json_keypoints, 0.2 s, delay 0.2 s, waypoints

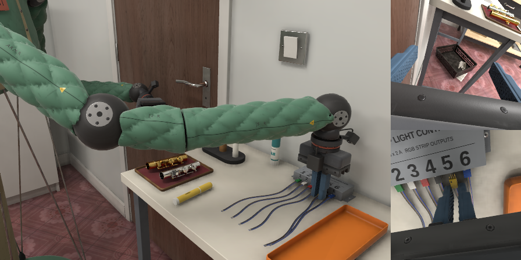R 1015 -182 868, 0 0 -100, 71 -70 0, 9. L 511 331 872, 64 -72 -26, -71 -68 16, 110. Camera 804 -964 1328, -11 93 -36, 99 12 0
{"right": {"points": [1015.3, -181.3, 988.3, 1005.0, -171.4, 868.3, 1025.5, -191.7, 868.3]}, "left": {"points": [433.9, 418.0, 902.9, 464.3, 286.7, 881.9, 556.8, 375.7, 861.3]}}

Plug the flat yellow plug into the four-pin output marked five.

{"right": {"points": [1013.2, -184.2, 984.1, 1005.9, -177.6, 864.1, 1020.0, -191.8, 864.1]}, "left": {"points": [433.5, 418.3, 903.1, 463.9, 286.9, 882.0, 556.4, 376.0, 861.7]}}
